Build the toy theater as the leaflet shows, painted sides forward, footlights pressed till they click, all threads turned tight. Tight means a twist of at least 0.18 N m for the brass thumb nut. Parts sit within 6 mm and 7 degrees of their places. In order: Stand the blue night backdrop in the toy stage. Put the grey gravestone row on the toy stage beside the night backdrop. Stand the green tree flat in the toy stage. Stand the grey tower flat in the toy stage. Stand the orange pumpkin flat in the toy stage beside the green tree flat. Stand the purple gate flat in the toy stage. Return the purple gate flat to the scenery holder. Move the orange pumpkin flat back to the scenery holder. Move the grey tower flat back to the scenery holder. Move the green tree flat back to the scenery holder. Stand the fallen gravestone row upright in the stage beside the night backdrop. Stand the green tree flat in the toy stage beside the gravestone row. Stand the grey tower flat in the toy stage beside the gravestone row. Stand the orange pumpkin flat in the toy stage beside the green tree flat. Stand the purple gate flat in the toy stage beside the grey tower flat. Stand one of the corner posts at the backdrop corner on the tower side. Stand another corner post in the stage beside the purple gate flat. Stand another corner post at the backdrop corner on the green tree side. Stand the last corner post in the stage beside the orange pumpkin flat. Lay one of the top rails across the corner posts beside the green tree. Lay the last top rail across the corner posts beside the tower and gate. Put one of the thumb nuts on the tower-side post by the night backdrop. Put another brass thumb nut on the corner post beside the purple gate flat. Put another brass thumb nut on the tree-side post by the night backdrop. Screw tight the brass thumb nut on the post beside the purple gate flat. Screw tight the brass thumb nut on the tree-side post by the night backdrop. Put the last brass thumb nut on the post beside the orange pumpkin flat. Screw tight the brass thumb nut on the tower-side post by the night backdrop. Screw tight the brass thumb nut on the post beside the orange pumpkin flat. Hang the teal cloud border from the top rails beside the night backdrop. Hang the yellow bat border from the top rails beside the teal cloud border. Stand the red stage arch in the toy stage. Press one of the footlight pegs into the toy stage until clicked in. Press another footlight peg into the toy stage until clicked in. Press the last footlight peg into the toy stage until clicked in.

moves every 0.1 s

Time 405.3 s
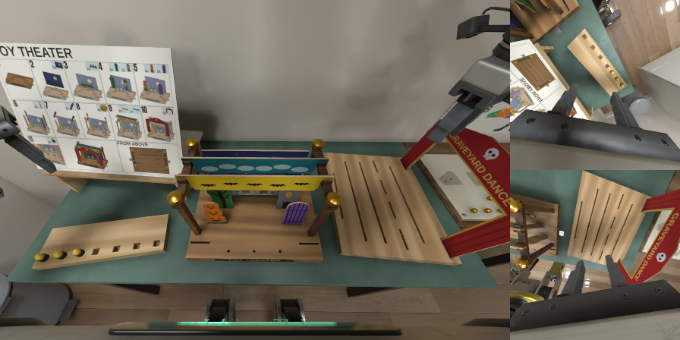C552 R587558316499600500592501539038e625523259 L405563292500600500430500429060e369527233 E500552

R553502506500520499500
R553504506500520499500
R553505505500519500500
R551507505500519500500
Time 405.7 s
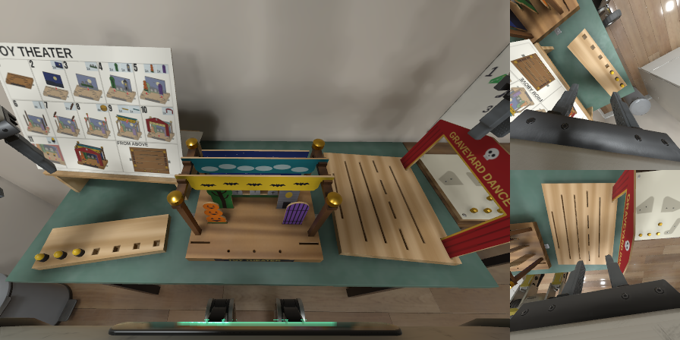C552 R610560318499600500599501511038e627525251 L405563292500600500430500429060e369527233 E500552

R548510506500518499500
R537512505500514499500
R523512503501509499500
R511510501501504499500
